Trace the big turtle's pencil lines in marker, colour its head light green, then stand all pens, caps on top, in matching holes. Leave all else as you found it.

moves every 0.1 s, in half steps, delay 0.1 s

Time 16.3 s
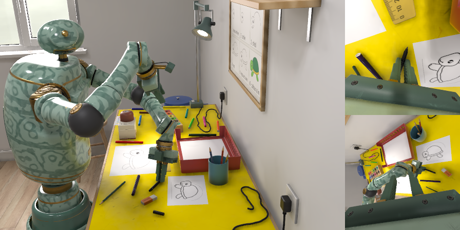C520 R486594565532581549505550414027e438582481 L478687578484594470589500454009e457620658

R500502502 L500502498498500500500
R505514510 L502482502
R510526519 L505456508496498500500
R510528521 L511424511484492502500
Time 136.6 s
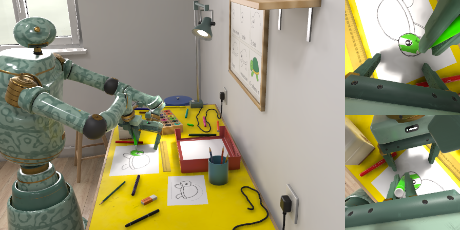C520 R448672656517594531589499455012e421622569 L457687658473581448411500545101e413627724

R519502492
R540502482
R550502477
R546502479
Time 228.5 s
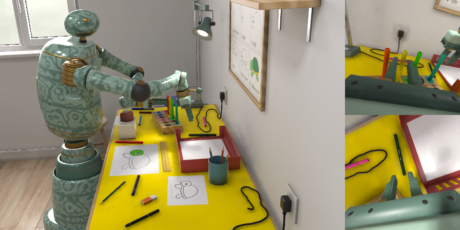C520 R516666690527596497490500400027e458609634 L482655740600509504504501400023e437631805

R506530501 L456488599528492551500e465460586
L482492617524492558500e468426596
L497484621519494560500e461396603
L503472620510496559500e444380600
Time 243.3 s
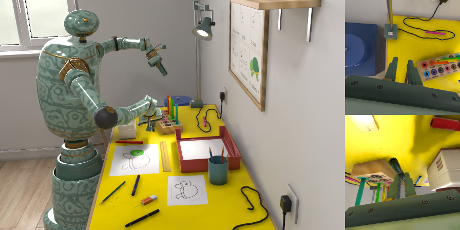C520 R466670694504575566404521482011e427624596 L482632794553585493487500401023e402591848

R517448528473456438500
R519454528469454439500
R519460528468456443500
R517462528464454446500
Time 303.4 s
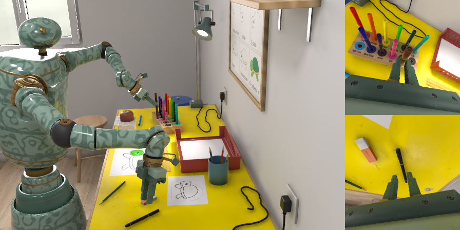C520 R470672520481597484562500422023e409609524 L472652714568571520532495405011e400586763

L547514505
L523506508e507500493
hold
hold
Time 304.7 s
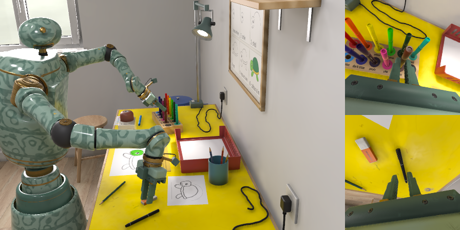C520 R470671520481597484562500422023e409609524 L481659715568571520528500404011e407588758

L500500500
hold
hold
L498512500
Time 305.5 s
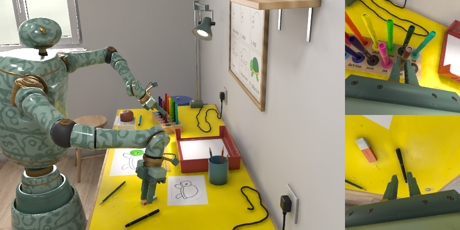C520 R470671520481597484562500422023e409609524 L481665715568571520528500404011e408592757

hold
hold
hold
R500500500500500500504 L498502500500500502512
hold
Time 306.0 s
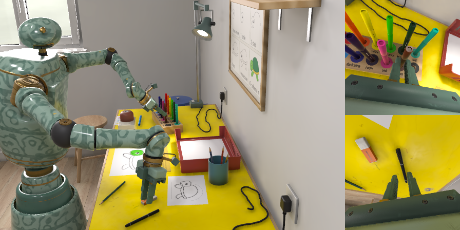C520 R470671520481597484562500422023e409609524 L481666715568570520528500404011e408593757

L500500500500500500500
hold
R500490502 L488488497e498490500
R504480504 L471470491e491478509
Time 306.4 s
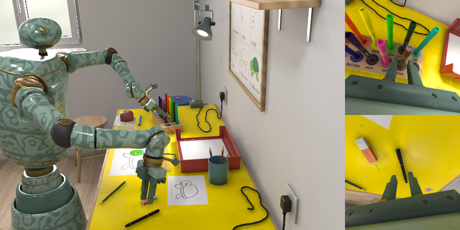C520 R470672520481597484562500422027e409609524 L481666715568571520528500404023e408593756

L449454495509506507500e482464518
R498508500 L433444509526520519500
R496516498 L432450523539532530500
R496510498 L443472534546540539500e474470519
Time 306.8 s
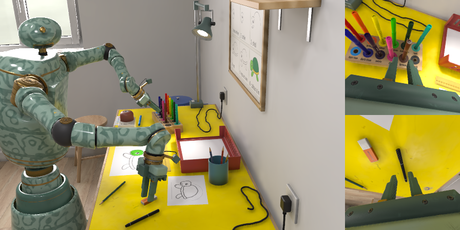C520 R471670521481597484562500422027e409608524 L471657715565573521521510403023e404586760

L456492543547546545500e478484516
L463506546545548547500
L465512548541550548500e487498507
L465516548540552550500e485510512
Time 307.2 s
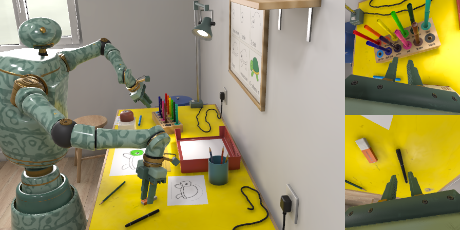C520 R470671520481597484562500422027e409609524 L461655723549582529481542412023e399580763

L463522548534552553500
L465528546530552551500
L468530544526554552500
L466534544522554554500e497524506
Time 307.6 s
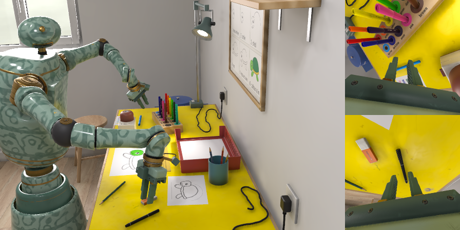C520 R470671520481597484562500422027e409608524 L453660734528589536432545442023e396582766

L464538542518554552500
L466540542513552551500
L474536535509544543500
L480532524505532532500
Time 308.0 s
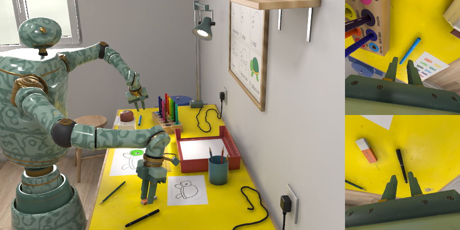C520 R470671520481597484562500422027e409609524 L446668743507591541403516481023e396587767

L488522515504520520500
L493510507
hold
hold
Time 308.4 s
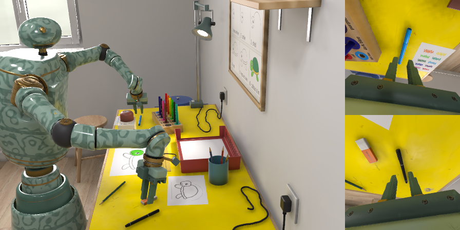C520 R470671520481597484562500422027e409609524 L443673747499590543400500498023e397589766

R493524495
R489550491500502500500
R487556489
R487550489
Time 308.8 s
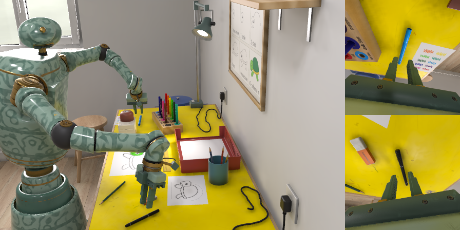C520 R469677519480597484562500421027e409611524 L443673747499590543400500498023e397589766

R491538493
R493522495
R496510498
hold
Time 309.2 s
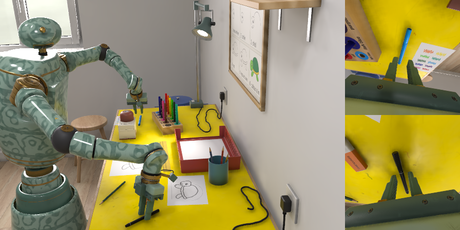C520 R467686518480597484562500421027e408615525 L443673747499590543400500498023e397589766

hold
hold
R500498500500500500473 L500500500500500500504
hold
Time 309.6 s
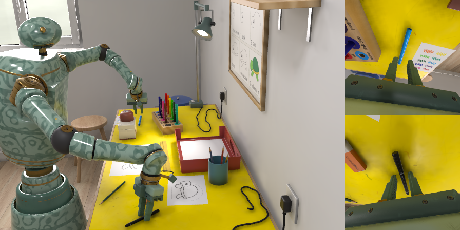C520 R467686518480597484562500421025e408615525 L443673747499590543400500498023e397589766

hold
hold
R500484504 L498492496
R505460510502500498500 L499480490
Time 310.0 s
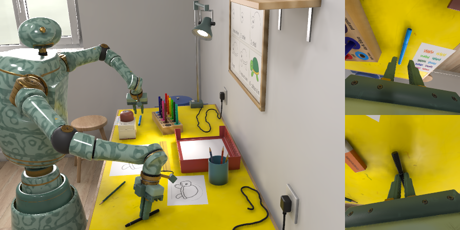C520 R467686518480597484562500421009e408615525 L443673747499590543400500498027e397589766

R508444533505500493500
R507440568513500489500 L498506504
R504450596518498484500 L499518510
R500468617522498480500 L499510506
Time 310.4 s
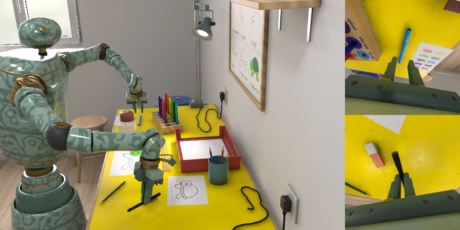C520 R469674528487599490562500422009e406611522 L443672746499590543400500498027e397588766

R499480625524500477500
R498484627525498475500
R498486627525498475500e491502495
R498484627525498475500
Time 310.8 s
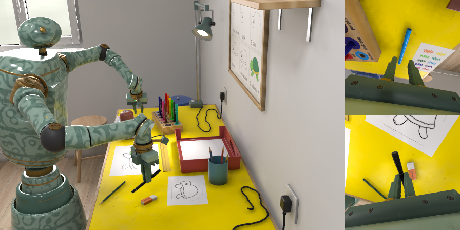C520 R469670555506600507564501423009e402610519 L443673747499590543400500498027e397589766

R499482627525498475500
R499482627525498475500
R499482627525498475500
R497482625525498475500
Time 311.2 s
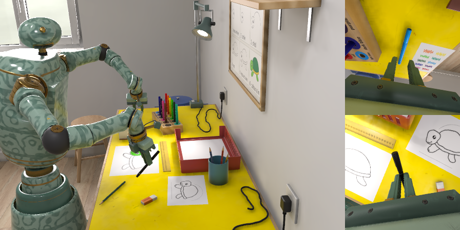C520 R469666583524594524565503424009e402613520 L443673747499590543400500498027e397589766

R498480627524498475500
R498480627523498473500
R498480627525498473500
R497478625525498473500
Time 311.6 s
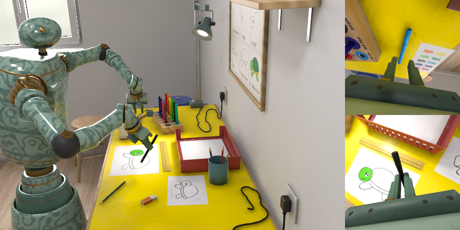C520 R469662610540583540567503426009e407620526 L443673747499590543400500498027e397589766

R497478625523498473500
R497478625523500473500
R497476623523500473500
R497476625523500471500
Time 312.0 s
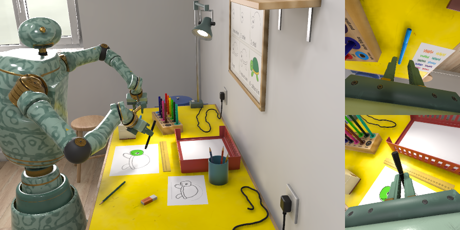C520 R468657637554565553568503427009e411632540 L443673747499590543400500498027e397589766

R497476623523500471500
R495476623523500473500e498552595
R495476619521500474500
R494478611519500474500
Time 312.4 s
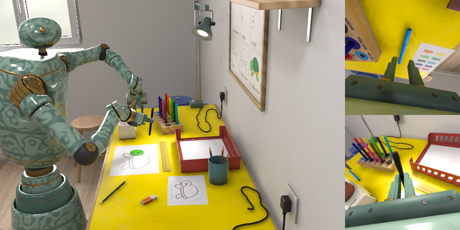C520 R468652664565544562569501428009e412644560 L443673747499590543400500498027e397589766

R494482593518500478500
R495486569512498485500
R497492543507498489500
R498498516504500496500
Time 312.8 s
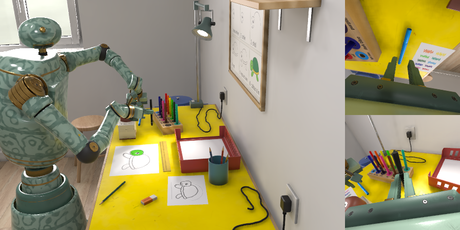C520 R467648682569527567569499428009e409651577 L443673747499590543400500498027e397589766

hold
R500500500
hold
L499512506
L500534516
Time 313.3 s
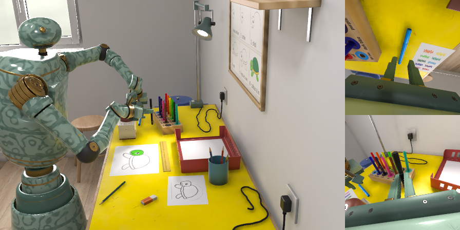C520 R467648684570526567569499428009e409652579 L443673747499590543400500498027e397589766

L499548524
L499552526
L498542520
L500528514
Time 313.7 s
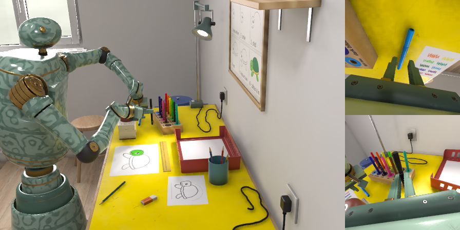C520 R467649684570526567569499428009e409652579 L443682751499590543400500497027e396594766

L501514508
hold
L498500498
hold
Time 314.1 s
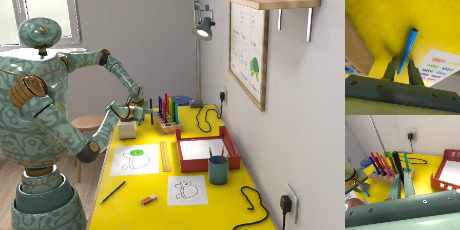C520 R467648684570526567569499428009e409652579 L443687753499590543400500498027e396596766

hold
L500498500498500500473
hold
hold
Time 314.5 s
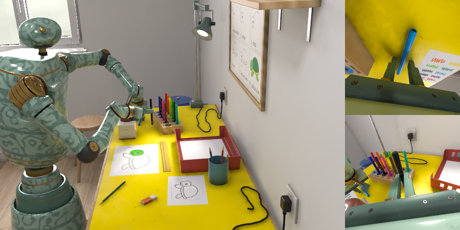C520 R467649684570526567569499428009e409652579 L443687753499591542400500498027e396596766

hold
L500484496
L499460488500498498500
L502440484500486484500
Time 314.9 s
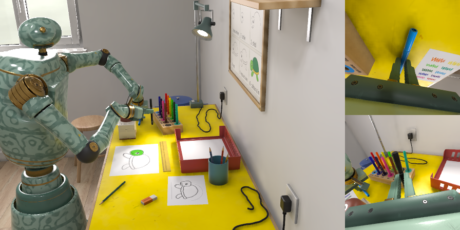C520 R467649684570526567569499428009e409652579 L443685753499591542400500498011e396595767

L508432485498466462500
L515440490492452447500
L516458498488448443500
L514470502482448442500
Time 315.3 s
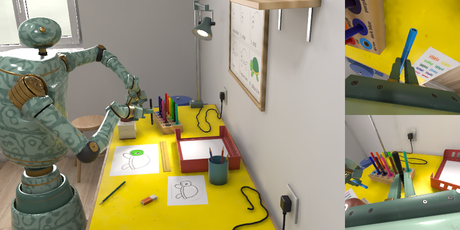C520 R467648684570526567569499428009e409652579 L445672750513590541406525475011e389591771

L514474502478448442500
L514472500474448442500e458502517
L516470500470450443500
L514470500466452443500
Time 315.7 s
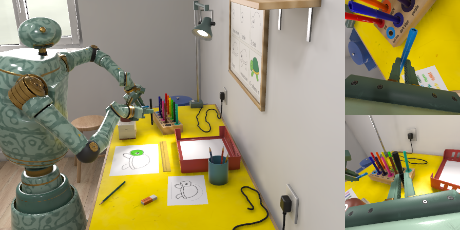C520 R467648684570526567569499428009e409652579 L448666750536585537442552437011e379591775

L512472501462454446500
L514472500458456448500
L514470500454458449500
L514470502451462451500
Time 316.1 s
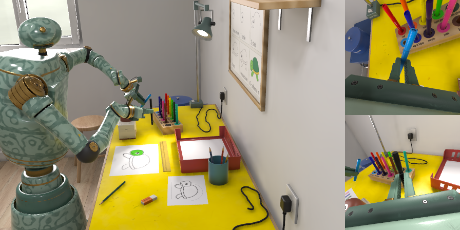C520 R467648684570526567569499428009e409652579 L452660751558575531491544411011e369593778

L514472502451468453500
L521480504460474462500
L531496507474484479500
L531502507485492490500
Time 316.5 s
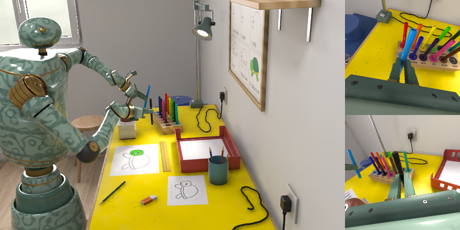C520 R467648684570526567569499428009e409652579 L455654751575562524524508403011e361595780

hold
hold
L498498500
L500500500
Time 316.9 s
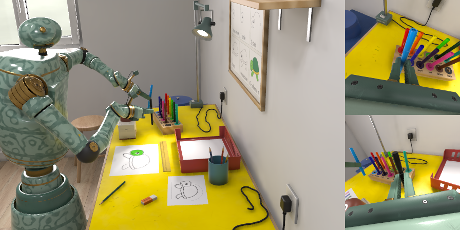C520 R467648684570526567569499428009e409652579 L459654752577560522528500404011e363595780

L513506505501500494500
L535514510506500481500
L548520513507500475500
L548522513507500475500e545514489
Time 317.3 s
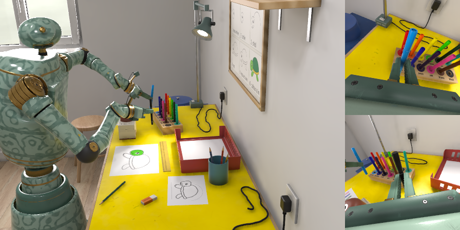C520 R467648684570526567569499428009e409652579 L463656754580555524528500404011e366596779

L531514509504500481500
L514504502
hold
hold
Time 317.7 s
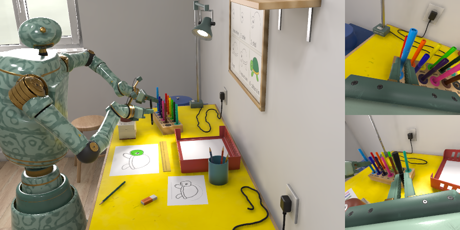C520 R467648684570526567569499428009e409652579 L470660756587543525528500404011e372598777

hold
L498506500
L498514500
L498516500
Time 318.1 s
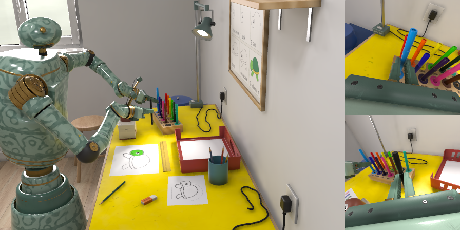C520 R467648684570526567569499428009e409652579 L470661755587543525528500404011e373599777

L498514500
hold
hold
hold
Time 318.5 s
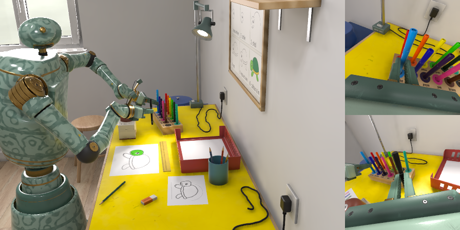C520 R467648684570526567569499428009e409652579 L470663756587543525528500404011e374600777

L500514500
L500528500
L500530498
L500526500
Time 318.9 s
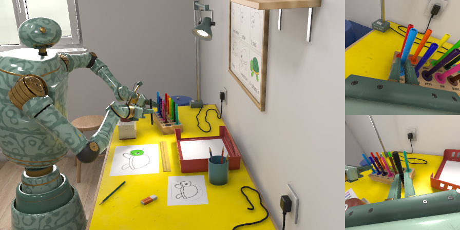C520 R467649684570526567569499428009e409652579 L470667756587543525528500404011e375601776

L498516500
hold
hold
hold
L500500500500500500512
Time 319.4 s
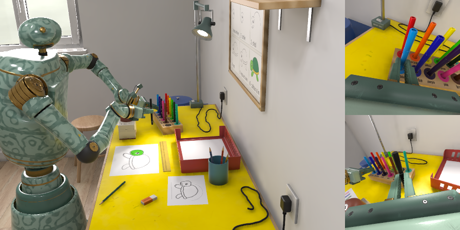C520 R467648684570526567569499428009e409652579 L470670756587543525528500404011e376603776

hold
hold
hold
R500500502498500500500 L494496499
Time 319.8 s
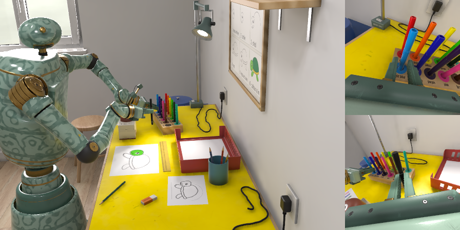C520 R467649684570526567569499428009e409652579 L470670756587543525528500404023e376603776

R509500513491500509500 L475484493
R521502528480500520500e542458540 L454468485500500502500
R533504541471500529500e555438564 L448442467499506510500
R539506548469500531500e551430581 L452418451500512522500
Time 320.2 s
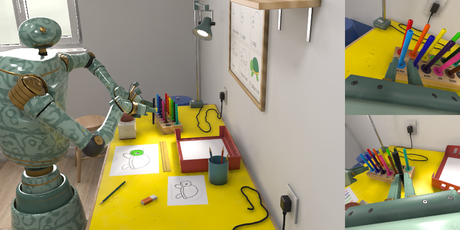C520 R471649688567539563569499428009e413648584 L463665753586544525528500404023e372601777

R535508545478500524500e534444571 L470404441499518530500
R527508531489500511500 L485402435498522536500
R516506514 L495400430498526538500
L496396426498530538500
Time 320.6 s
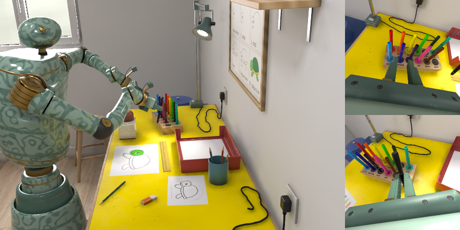C520 R478651697559557557569499428009e421636598 L458645740576564513514504401023e363593779

R500498500500500500500 L495398430496530537500
L493408438495526533500
L495428450495520527500e545456485
L498448464496514519500e533462488
